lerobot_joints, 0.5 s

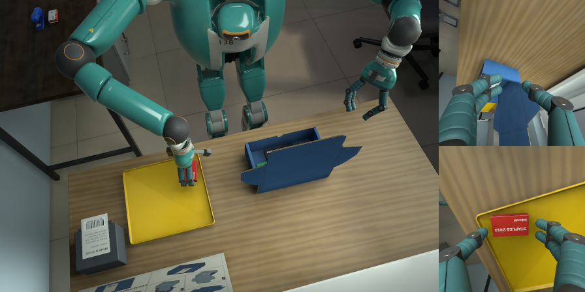R joints 82 63 -90 99 87 -65 66, 458 -249 821, 0 1 -100, 97 -22 0, 80, tips 0 -50 145, 12 47 146, -12 48 146. L joints 33 63 -10 114 78 -84 -115, 466 275 956, 33 -36 -87, 87 47 13, 33, tips 0 26 146, 12 -24 147, -12 -24 147. Torso joints 481. Base. Camera 924 -196 1774, -48 5 -88, 22 97 -6
{"right_j1.pos": 81.6, "right_j2.pos": 63.1, "right_j3.pos": -90.5, "right_j4.pos": 98.8, "right_j5.pos": 86.8, "right_j6.pos": -65.3, "right_j7.pos": 66.5, "right_grip.pos": 64, "right_thumb_x.pos": 0.0, "right_thumb_y.pos": -49.6, "right_thumb_z.pos": 145.1, "right_index_x.pos": 11.5, "right_index_y.pos": 47.5, "right_index_z.pos": 146.4, "right_middle_x.pos": -11.5, "right_middle_y.pos": 48.0, "right_middle_z.pos": 146.5, "left_j1.pos": 33.5, "left_j2.pos": 62.8, "left_j3.pos": -10.4, "left_j4.pos": 113.9, "left_j5.pos": 77.6, "left_j6.pos": -83.6, "left_j7.pos": -114.6, "left_grip.pos": 26, "left_thumb_x.pos": 0.0, "left_thumb_y.pos": 25.6, "left_thumb_z.pos": 145.5, "left_index_x.pos": 11.5, "left_index_y.pos": -24.1, "left_index_z.pos": 146.8, "left_middle_x.pos": -11.5, "left_middle_y.pos": -24.0, "left_middle_z.pos": 146.9, "t1.pos": 480.6, "forward.pos": 0.0, "left.pos": 0.0, "turn_left.pos": 0.0}

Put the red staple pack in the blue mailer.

{"right_j1.pos": 79.7, "right_j2.pos": 61.7, "right_j3.pos": -90.9, "right_j4.pos": 97.1, "right_j5.pos": 85.2, "right_j6.pos": -63.6, "right_j7.pos": 66.4, "right_grip.pos": 64, "right_thumb_x.pos": 0.0, "right_thumb_y.pos": -49.8, "right_thumb_z.pos": 145.1, "right_index_x.pos": 11.5, "right_index_y.pos": 47.9, "right_index_z.pos": 146.4, "right_middle_x.pos": -11.5, "right_middle_y.pos": 48.3, "right_middle_z.pos": 146.5, "left_j1.pos": 33.5, "left_j2.pos": 62.9, "left_j3.pos": -10.4, "left_j4.pos": 113.9, "left_j5.pos": 77.7, "left_j6.pos": -83.6, "left_j7.pos": -114.6, "left_grip.pos": 26, "left_thumb_x.pos": 0.0, "left_thumb_y.pos": 26.0, "left_thumb_z.pos": 145.6, "left_index_x.pos": 11.5, "left_index_y.pos": -24.2, "left_index_z.pos": 146.8, "left_middle_x.pos": -11.5, "left_middle_y.pos": -24.2, "left_middle_z.pos": 146.8, "t1.pos": 480.8, "forward.pos": 0.1, "left.pos": 0.0, "turn_left.pos": 0.0}
